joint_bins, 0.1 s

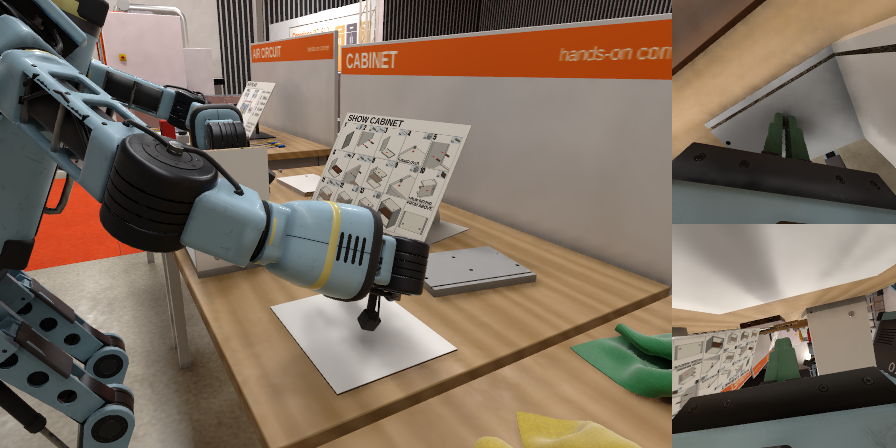R joints 64 58 -57 59 145 -84 68, 481 -373 825, 3 94 -35, -100 3 -1, 0. L joints 93 -2 -94 90 68 -87 48, 378 -95 800, 0 0 -100, -71 -71 -1, 6. Torso joints 427. Base. Camera 149 -986 1139, 45 83 -33, 88 -48 1

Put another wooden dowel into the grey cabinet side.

128 128 128 128 128 128 128 0 128 128 128 128 128 128 128 1 128 128 128 128
